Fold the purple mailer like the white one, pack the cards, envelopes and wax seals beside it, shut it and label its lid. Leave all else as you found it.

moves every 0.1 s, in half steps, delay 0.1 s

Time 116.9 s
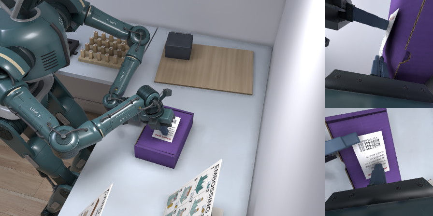C545 R504773487530595510590476463000e427727438 L504770509597505478498599514000e475735586

hold
hold
hold
L502500502500498500513
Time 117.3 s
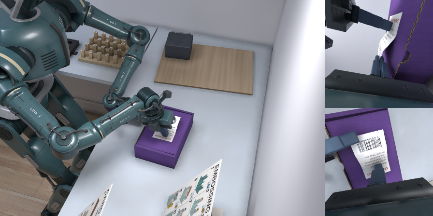C545 R504774487530595511590476463000e427729439 L503770509597506477498599514000e475735586

hold
R500502500 L500500500
hold
R500504500 L485500503
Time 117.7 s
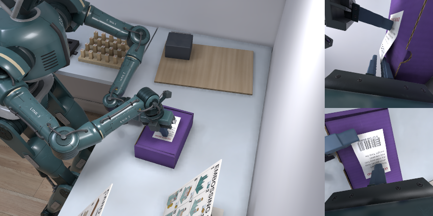C545 R504774487530595510590476463000e427729439 L504770509597505478498599514013e475735586

R500506500 L459500507e497504495
R500502502 L443496524e499504504
R501492504 L444484549e501508533
R507486524 L465472576500500500532e497518577
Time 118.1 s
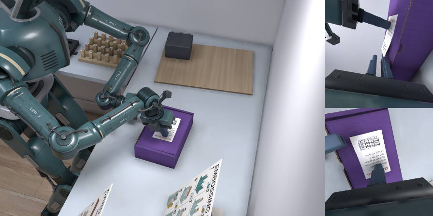C545 R504774487530595510590476463000e427729439 L495769513597506478497599514013e475736585

R517490553 L490458594e494518613
R518504557 L513456601e483514632
R510516531 L521458601e479498633
R503514507 L517468580
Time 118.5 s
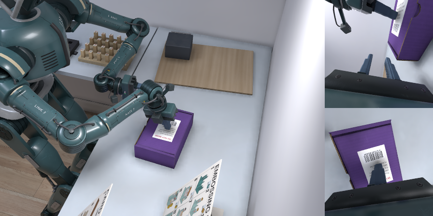C545 R507774496530595510590476463000e431728444 L494761532597506478497599514041e473739606

L507484541
R500502500
R501492504
R507486522
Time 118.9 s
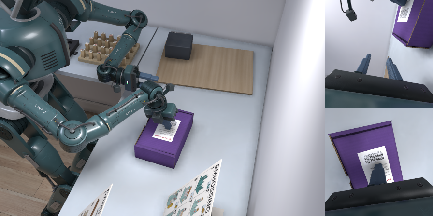C545 R507774496530595510590476463000e431729445 L495758539597506478497599514045e471737619

R516490550
R517504555
R509516533
R503518507
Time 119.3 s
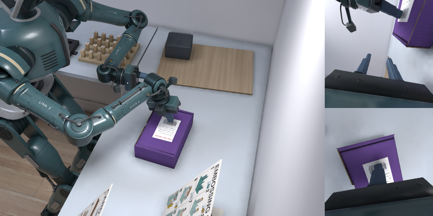C545 R510774505530595510590476463000e435728451 L496758540597506478497599514045e471737619

hold
R498492498
R498464498
R485436493502500500540
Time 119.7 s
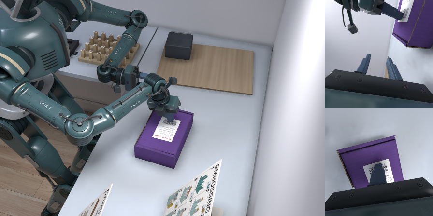C545 R510773505530595510590476463000e436728452 L496758539597506478497599514045e471737619

R457422480500500500540
R437420468500500500540
R430422464500500500537e470464440
R444440473e477470456
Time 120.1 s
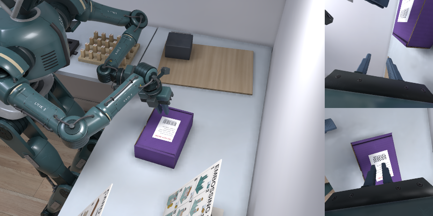C545 R501758501530595511589476462021e433723445 L495758539597506478497599514045e471737619

R470470487
hold
R502500500
hold
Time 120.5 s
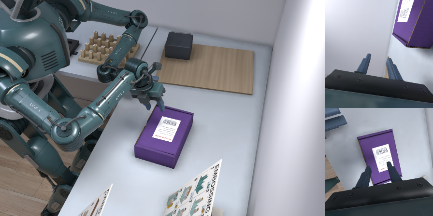C545 R495752498530595511590476462045e430720439 L496758539597506478497599514045e471737619

hold
hold
hold
hold
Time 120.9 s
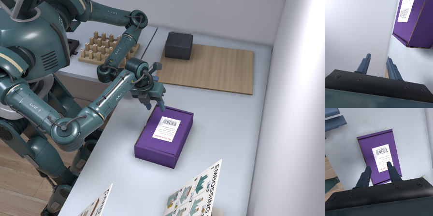C545 R496752498530595511590476462045e430720439 L495758539597506478497599514045e471737619

hold
hold
hold
hold
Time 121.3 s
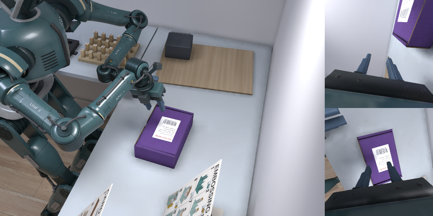C545 R496752498530595511590476462045e430720439 L495758539597506478497599514045e471737619

done
